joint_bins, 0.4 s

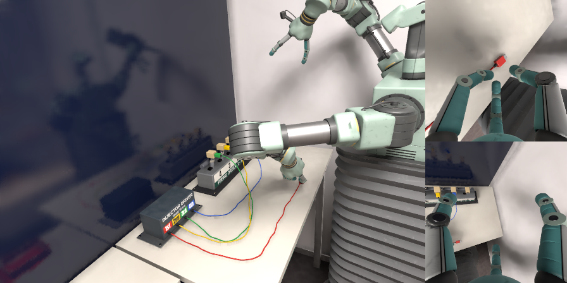R joints 145 18 -95 97 -135 137 -46, 471 -114 564, 65 -35 -68, -45 -89 3, 142, tips 0 -82 147, 71 41 147, -71 41 147. L joints 92 41 -125 130 -131 29 9, 360 45 59, 5 -64 -77, 5 -77 64, 26, tips 0 35 147, 12 -7 147, -12 -7 147. Torso joints 409. Base. Camera -29 975 630, 63 -69 -36, -76 -64 -11

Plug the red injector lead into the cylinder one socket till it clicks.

128 128 128 128 128 128 128 255 128 128 128 128 128 128 128 128 128 110 119 137 119 112 134 135 48 128 128 128 128 128 128 128 128 128 128 128 128 128
